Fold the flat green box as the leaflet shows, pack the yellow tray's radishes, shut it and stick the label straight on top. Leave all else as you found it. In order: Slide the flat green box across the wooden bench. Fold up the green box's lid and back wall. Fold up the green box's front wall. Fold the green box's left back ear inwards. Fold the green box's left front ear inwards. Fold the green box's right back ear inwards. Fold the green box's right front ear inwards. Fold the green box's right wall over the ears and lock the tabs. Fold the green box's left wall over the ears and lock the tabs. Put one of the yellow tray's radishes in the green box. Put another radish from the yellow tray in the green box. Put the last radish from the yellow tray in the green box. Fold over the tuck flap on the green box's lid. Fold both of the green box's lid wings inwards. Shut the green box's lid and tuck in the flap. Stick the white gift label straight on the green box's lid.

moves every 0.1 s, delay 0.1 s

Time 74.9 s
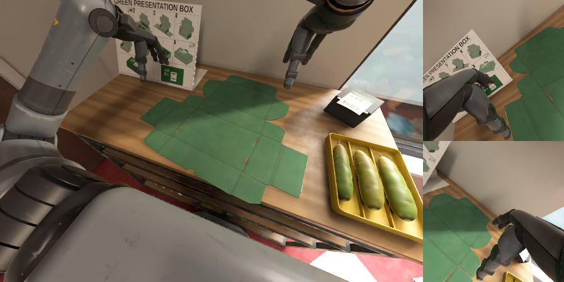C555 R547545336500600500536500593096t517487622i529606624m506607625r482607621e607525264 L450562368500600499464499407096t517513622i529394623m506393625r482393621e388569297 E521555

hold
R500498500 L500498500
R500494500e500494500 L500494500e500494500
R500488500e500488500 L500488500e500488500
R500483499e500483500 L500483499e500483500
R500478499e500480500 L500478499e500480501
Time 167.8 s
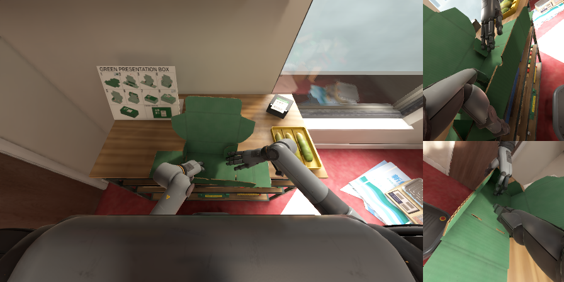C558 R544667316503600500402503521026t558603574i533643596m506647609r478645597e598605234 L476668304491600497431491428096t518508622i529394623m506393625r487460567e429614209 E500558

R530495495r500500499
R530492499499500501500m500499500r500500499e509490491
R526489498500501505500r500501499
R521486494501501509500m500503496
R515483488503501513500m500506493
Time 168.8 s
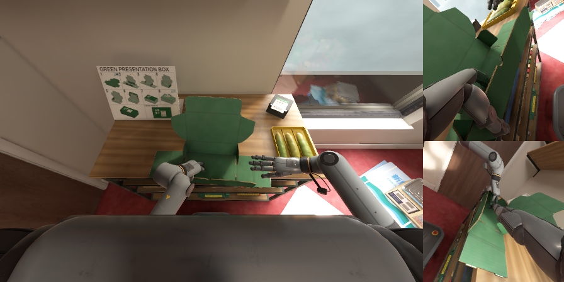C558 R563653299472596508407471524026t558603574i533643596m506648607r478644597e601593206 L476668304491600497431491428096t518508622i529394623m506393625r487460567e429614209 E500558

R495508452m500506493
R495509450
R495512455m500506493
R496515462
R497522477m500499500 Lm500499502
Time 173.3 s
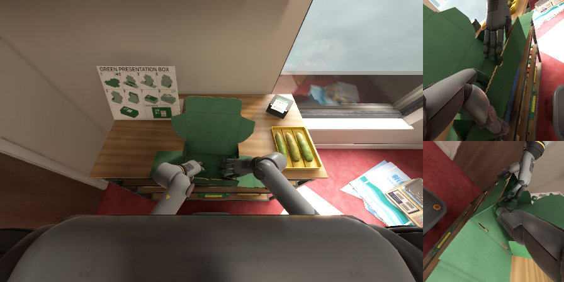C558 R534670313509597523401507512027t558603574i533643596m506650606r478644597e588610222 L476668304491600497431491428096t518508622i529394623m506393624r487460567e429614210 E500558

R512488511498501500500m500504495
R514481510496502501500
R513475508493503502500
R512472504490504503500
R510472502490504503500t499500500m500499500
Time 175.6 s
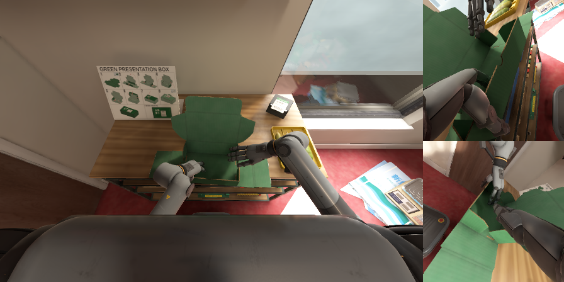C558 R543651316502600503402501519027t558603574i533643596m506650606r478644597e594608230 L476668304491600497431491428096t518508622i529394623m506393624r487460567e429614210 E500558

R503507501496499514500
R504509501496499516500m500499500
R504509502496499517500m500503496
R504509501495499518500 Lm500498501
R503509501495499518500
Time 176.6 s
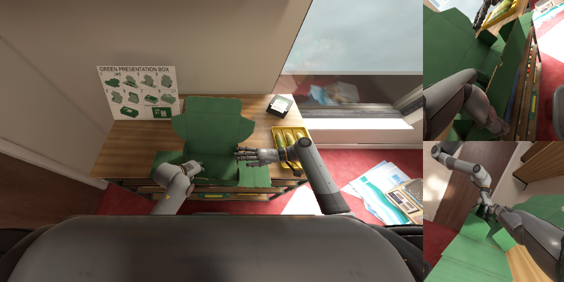C558 R544660315445583489417448519027t558603574i533643596m506650606r478644597e588612234 L476668304491600497431491428096t518508622i529394623m506393624r487460567e429614209 E500558

R499517504m500499500
R498515502m500503496
R498512500501499499500m500504495
R499510496502500499500m500505494
R499510493502500499500m500503495
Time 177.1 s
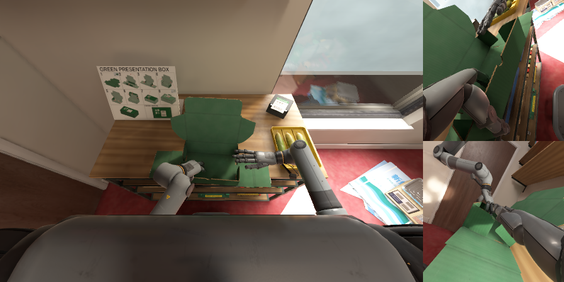C558 R544667314444582491418446517028t558603574i533643596m506651604r478646595e586613236 L476668304491599497432491428096t518508622i529394623m506392624r487460567e429614210 E500558

R500510491502500499500m500503495
R500510491501500499500m500503495 Lm500500502
R500510492m500500499
R500509493500500499500r500497504
R500507495m500499500 Lm500501501
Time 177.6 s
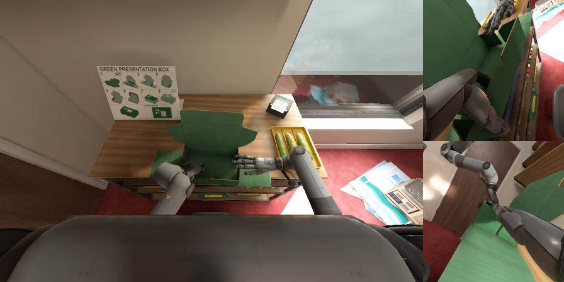C558 R543671309444583494418445514027t558603574i533643596m506649606r478647593e585613231 L476668304491600497432491428096t518508622i529394623m506392625r487460567e429614210 E500558

R500503497m500504495r500496505
R501500497r501495506
R502497494r501494507
R502493491
R503488489499501499500 Lm500501502
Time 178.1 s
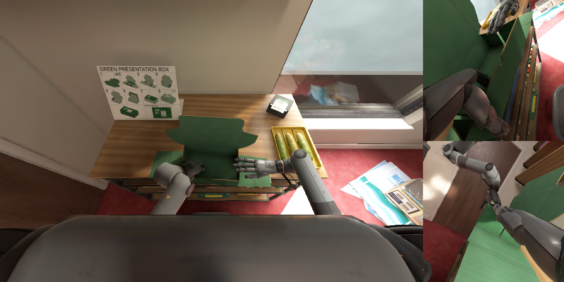C558 R543670306444583494417446515027t558603574i533643596m506650606r478642599e586613228 L476668304491600497432491428096t518508622i529394623m506392624r487460567e429614209 E500558

R508483489501504499500m500499500r500501499
R514480491503507499500m500503496r500503497
R523479496505510498500
R530479500506513497500r500502498
R532480501507515497500 Lm500502502
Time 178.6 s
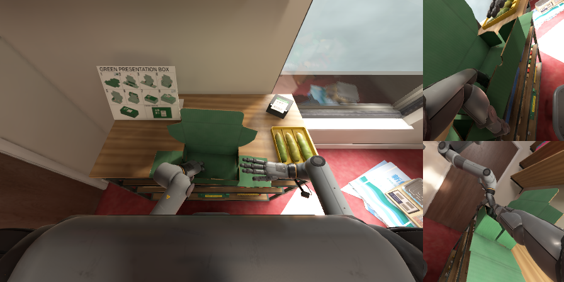C558 R553658302448585508418447524027t558603574i533643596m506649606r478644598e587607212 L476668304491600497432491428096t518508622i529394623m506392625r487460567e429614209 E500558

R529482501507514498500
R521487502505510499500
R513492502503506499500m500499500
R506497502501503499500m500503496 Lm500502501
R502500502m500504495
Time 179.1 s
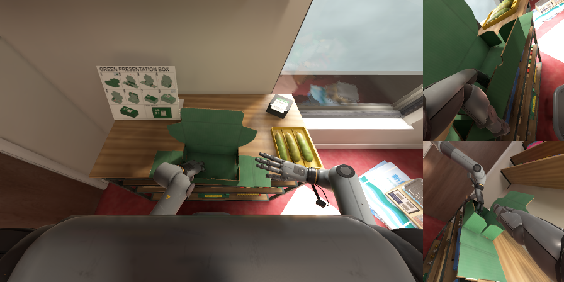C558 R563652302452585523421447532026t558603574i533643596m506648608r478644597e585604204 L476668304491600497432491428096t518508622i529394623m506393625r487460567e429614209 E500558

hold
hold
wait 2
R499501502m500499500
Rm500503496
Lm500503502
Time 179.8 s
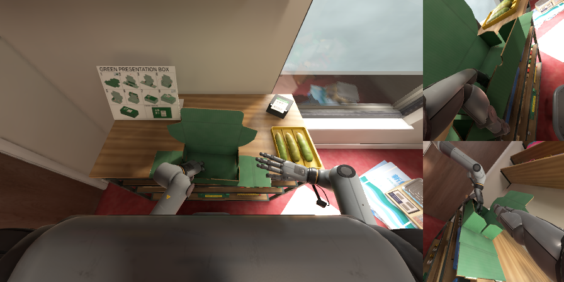C558 R563652302453585523421447532026t558603574i533643596m506648608r478644597e585604204 L476668304491600497432491428096t518508622i529394623m506392624r487460567e429614209 E500558

R499500501
hold
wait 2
Rt509494503i499496504m500502497r500499501
Rt522471518i498486514m500496503r502481514
Rt516441536i497478519m500480513r507431520
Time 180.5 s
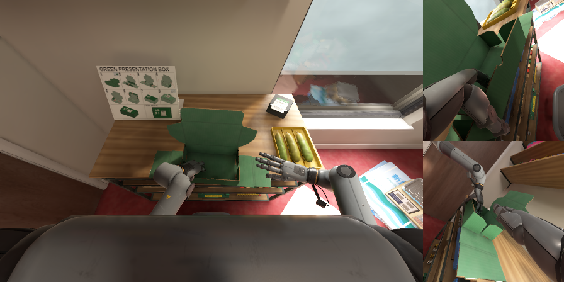C558 R563652302453585523421447532029t562600576i533641599m506649606r478643598e585604204 L476668304491600497432491428096t518508622i529394623m506393624r487460567e429614209 E500558

Rt485416545i497472520m500465516r509403488
Rt443414533m500465512r506421454 Lm500503502
Rt448440515i499488507r502464451
Rt462466499i499492503m500491501
Ri499495502
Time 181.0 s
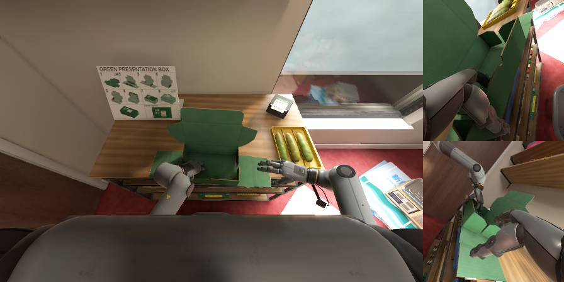C558 R563652302453585523421447532093t533501625i530611621m506610624r487541574e585604204 L476668304491600497432491428096t518508622i529394623m506393624r487460567e429614209 E500558

Rt492494498r500500498
hold
hold
Lm500504502
hold
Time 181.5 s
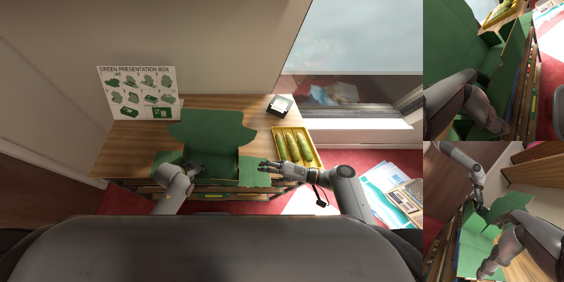C558 R563652302453585523421447532096t517487622i529606623m506607624r487541567e585604204 L476668304491600497432491428096t518508622i529394623m506393625r487460567e429614209 E500558

hold
hold
hold
hold
hold
hold
hold
hold
hold
hold
hold
hold
hold
Lm500504503
hold
hold
Lm500504502
R500501502
hold
Lm500503501
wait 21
R501500499501501503500t500504501i499490501m500494500
R504501495502502506500t500510502i498484502m500489501
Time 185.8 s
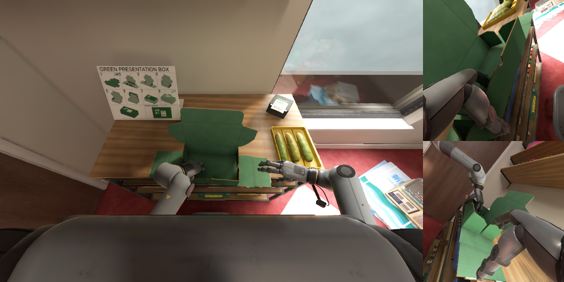C558 R563652302451584524423446533096t517488622i529604624m506606624r487541567e585604203 L476668304491600497432491428096t518508622i529394623m506393625r487460567e429614209 E500558

R507502491503503510500t500510501i499485501m500487500 Lm500503501
R508502487505503513500t500512500i499487500m500488500
R509506484506503515500t500512500i500496500m500489500
R509511483505504515500t500511500i500495500m500495500
R506523484505503513500m500495500 Lm500504502
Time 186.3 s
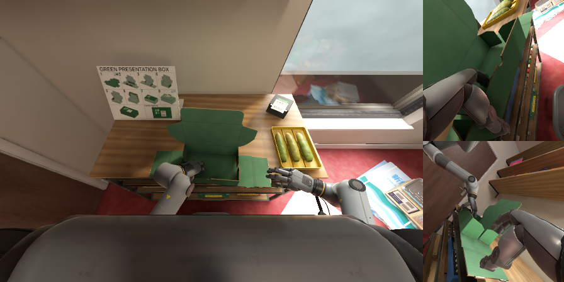C558 R566653295436570533438428531067t517504623i527586625m506589625r487541567e580606201 L476668304491599497432491428096t518508622i529394623m506392624r487460567e429614209 E500558

R503534486504502511500i500498500m500498500
R498537494503501507500t501513500i500493500m500493499r500500498
R494533505501501503500t500502500i500499500m500499500r500499500
R491522517500500501500t500498500m500499500
R490509524i500503500r500500501
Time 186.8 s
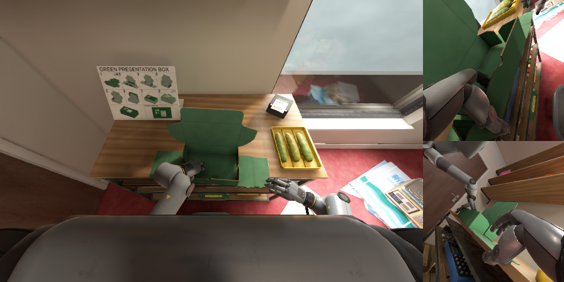C558 R565669294428557540450418528054t517513624i527582625m506584624r487540567e575612211 L476668304491599497432491428096t518508622i529394623m506393624r487460567e429614210 E500558

R491495523 Lm500504503
R493482519t500499500
R493468512500498500500
R491457506500496500500
R486453505500492500500 L497511498
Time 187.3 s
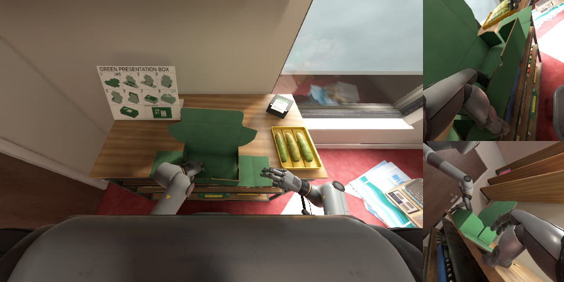C558 R561657302427558537449418526058t517509624i527583625m506584625r487540567e575612210 L476668304491600497431491428096t518508622i529394623m506393625r487460567e429614210 E500558

R479453506500488500500
R471457507500486499500e512495500
R465462507499486498500t499502500
R458468507499486497500
R453474508499486496500t499503500 Lm500503501
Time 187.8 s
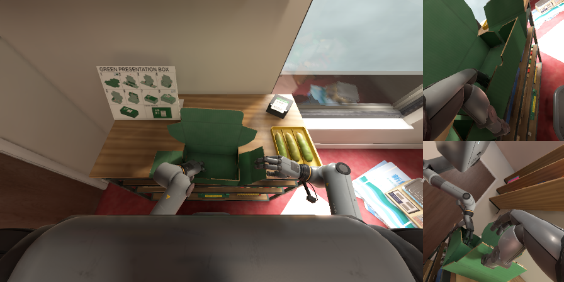C558 R544635303423561518441421514059t517508624i527583625m506584625r487540567e581610211 L476668304491600497432492428096t518508622i529394623m506393625r487460567e429614210 E500558

R452483508499488495500
R454491507499491494500
R458499506499494492500
R462505505500497491500t500502500
R468511504500499491500
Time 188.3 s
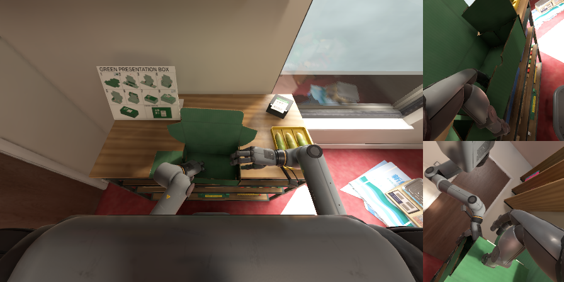C558 R521632306430571505429430505057t517510624i527583625m506584625r487540567e582612219 L476668304491600497431491428096t518508622i529394623m506393624r487460567e429614210 E500558

R472517503499500491500 Lm500503502
R477521503499501492500
R482524503500501493500
R487526502500500493500
R492526502500500493500
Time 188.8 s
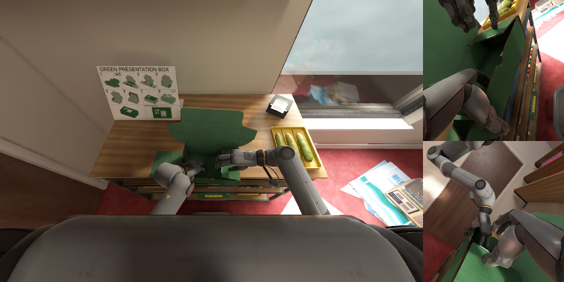C558 R511644306442581504419442506056t517512624i527583625m506584625r487540567e581614222 L476668304491600497431491428096t518508622i529394623m506393624r487460567e429614210 E500558

R497525502499500494500
R500522502499500495500
R501517502500500496500t500498500
R500512501500500497500t500496500
R500507501t500495500
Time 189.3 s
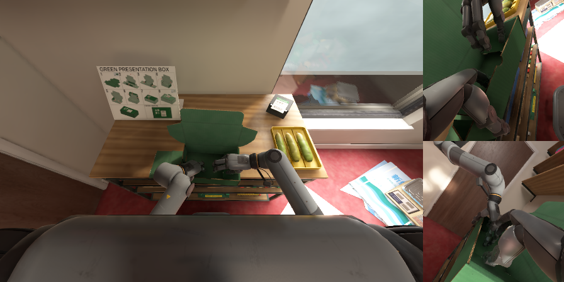C558 R510653306450586503414450506053t517514623i527583625m506584625r487540567e581614223 L476668304491600497431491428096t518508622i529394623m506393624r487460567e429614210 E500558

Rt500494500
R501502502t500494500
Rt500494500
Rt500493500 Lm500503503
hold
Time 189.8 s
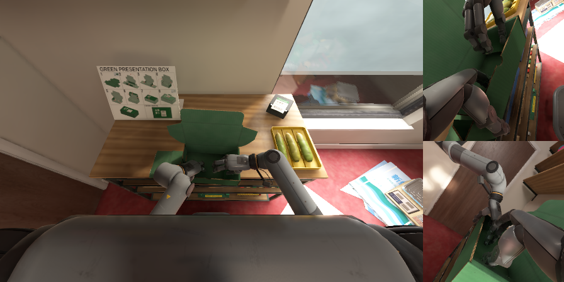C558 R510654306450587503414450506055t517512624i527583625m506584625r487540567e581614224 L476668304491600497431491428096t518508622i529394623m506393624r487460567e429615210 E500558

Rt499493500
hold
hold
Rt500494499 Lm500502501
hold
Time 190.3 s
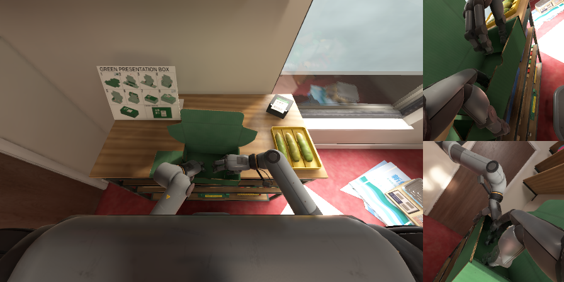C558 R510654306450587503414450506058t517510624i527583625m506584625r487540567e581614224 L476668304491600497431492428096t518508622i529394623m506393625r487460567e429614210 E500558

R502497502500500501500
R502492502500500502500
R504484502500500505500
R507477501500500507500t500497500
R514473500501500509500
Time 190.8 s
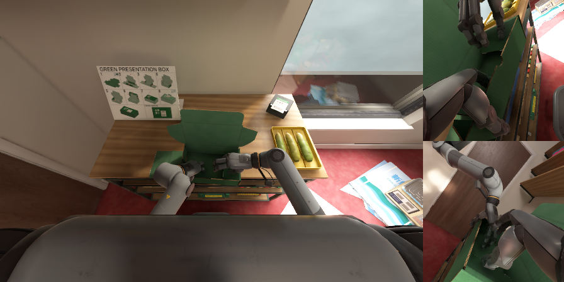C558 R511649306446584504416446506060t517507623i527583625m506584625r487540567e581614223 L476668304491600497431491428096t518508622i529394623m506393625r487460567e429614210 E500558

R524473500500500510500t500499500
R534477500500500509500
R540484499500500509500t500501500
R544491500500500508500t500502500 Lm500502501
R547496502500500507500
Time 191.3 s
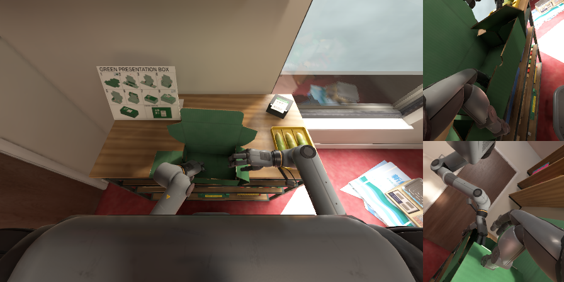C558 R529636305432573505427432506060t517507623i527583625m506584625r487540567e586610218 L476668304491600497431491428096t518508622i529394623m506393625r487460567e429614210 E500558

R548501506500499505500t500502500
R547505511500499503500t500502500
R543512515
R536519516499500499500
R521524515499500497500
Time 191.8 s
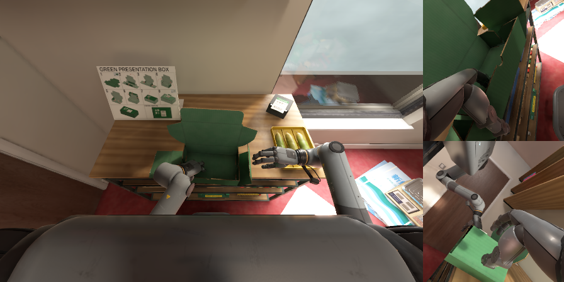C558 R553640310428570505430428505058t517509623i527583625m506584625r487540567e591609225 L476668304491600497431491428096t518508622i529394623m506393624r487460567e429614210 E500558

R504525513499500495500 Lm500502502
R487519511499500495500
R476511508500500496500
R470505506
R469502504
